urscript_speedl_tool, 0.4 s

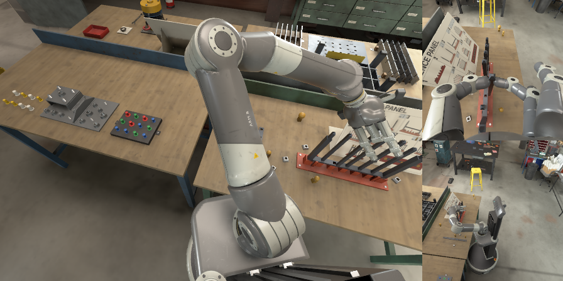R 578 539 370, 75 61 -25, -30 -2 -95, 5, tips 0 -17 157, 30 94 176, 0 12 159, -30 95 176. Base. Head -10 58. Camera 889, 0 85 53, 100 0 0

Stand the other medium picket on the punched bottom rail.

speedl(in_tool([-0.009, -0.001, 0.009, 0.04, 0.00, -0.03]), a=5)
rq_move(255)
set_thumb([0.000, 0.000, 0.000])
set_index([0.000, 0.000, 0.000])
set_middle([0.000, 0.000, 0.000])
set_ring([0.000, 0.000, 0.000])
set_base([0.000, 0.000, 0.000])
set_head([0.00, 0.00])
